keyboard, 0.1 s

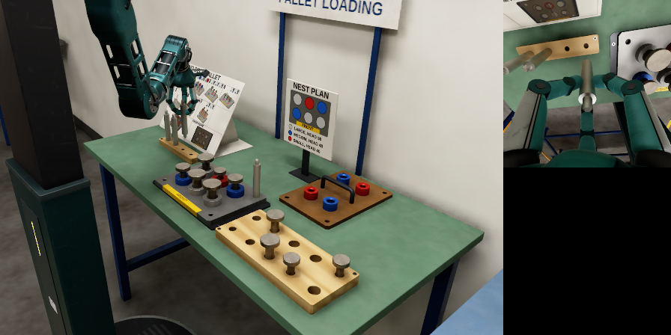R -231 494 1433, 0 100 1, 1 1 -100, 15, tips 0 -16 151, 14 8 151, -14 8 151. Base. Camera 1511, 1 45 90, 100 -1 0

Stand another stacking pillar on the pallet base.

> d6 r1 s22 e1 x15
